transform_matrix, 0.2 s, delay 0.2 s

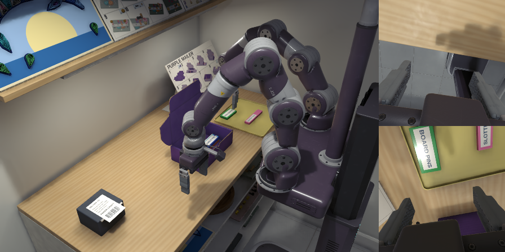R 506 -258 115, 0 1 -100, -100 5 0, 94. L 287 323 176, 0 0 -100, 1 -100 0, 94. Base. Camera -198 1006 962, 49 -67 -56, -82 -57 -3
right matrix: -0.052 -0.999 0.001 0.506 -0.999 0.052 0.010 -0.258 -0.010 0.000 -1.000 0.115; gripper: 0.094
left matrix: 1.000 0.007 0.005 0.287 0.007 -1.000 0.004 0.323 0.005 -0.004 -1.000 0.176; gripper: 0.094
base: 0.000 0.000 0.000

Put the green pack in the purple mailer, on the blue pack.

right matrix: -0.053 -0.999 0.006 0.523 -0.999 0.053 0.001 -0.278 -0.001 -0.006 -1.000 0.110
